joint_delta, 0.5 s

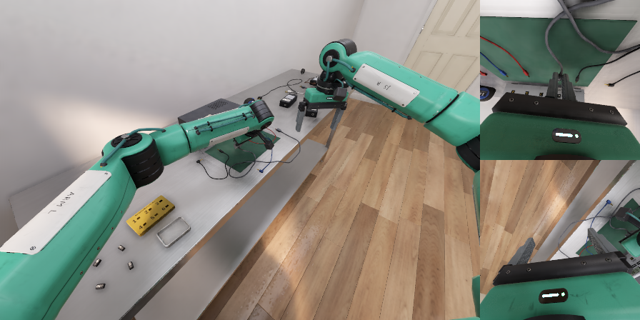R joints 96 46 -80 85 -87 105 -140, 652 -311 177, 0 0 -100, 0 100 0, 110. L joints 87 -5 -89 55 55 -92 96, 759 -59 42, 43 30 -85, -58 82 0, 9. Torso joints 545. Camera 140 -10 495, 75 -7 -65, -9 -100 0

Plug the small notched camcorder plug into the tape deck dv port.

R500500500500500500500500 L505468516317493522453491
